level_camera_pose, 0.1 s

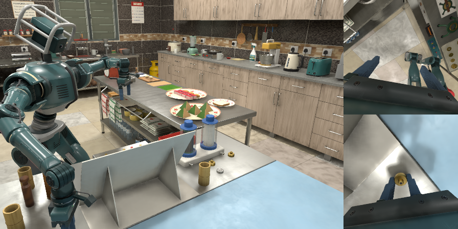R -319 625 619, 0 100 -2, 7 -2 -100, 32. L -298 449 1578, 0 100 0, -21 0 -98, 110. Base. Camera 648, 0 34 94, 100 0 0
R420656405500600498507498400032 L426612644500600500479500402110 B500500500

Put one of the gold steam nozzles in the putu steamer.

R420646405500600498507498400019 L425612645500600500479500402110
